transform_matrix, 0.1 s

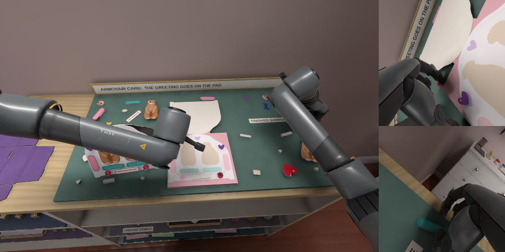R 586 -426 30, 0 -1 -100, 14 -99 1, 10, tips 17 28 107, 26 65 109, 6 44 75, -13 41 67. L 491 75 37, -1 38 -92, -98 18 9, 48, tips 17 -2 123, 27 -90 125, 6 -43 75, -13 -40 67. Base. Camera 126 -1 554, 63 0 -77, -1 -100 0
right matrix: 0.990 0.143 -0.001 0.586 0.143 -0.990 -0.007 -0.426 -0.002 0.006 -1.000 0.030; gripper: 0.010; thumb: 0.017 0.028 0.107; index: 0.026 0.065 0.109; middle: 0.006 0.044 0.075; ring: -0.013 0.041 0.067
left matrix: -0.202 -0.979 -0.009 0.491 -0.905 0.183 0.383 0.075 -0.373 0.086 -0.924 0.037; gripper: 0.048; thumb: 0.017 -0.002 0.123; index: 0.027 -0.090 0.125; middle: 0.006 -0.043 0.075; ring: -0.013 -0.040 0.067
base: 0.000 0.000 0.000

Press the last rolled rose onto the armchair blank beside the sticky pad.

left matrix: -0.202 -0.979 -0.009 0.501 -0.906 0.183 0.383 0.082 -0.373 0.085 -0.924 0.037; gripper: 0.047; thumb: 0.017 -0.003 0.123
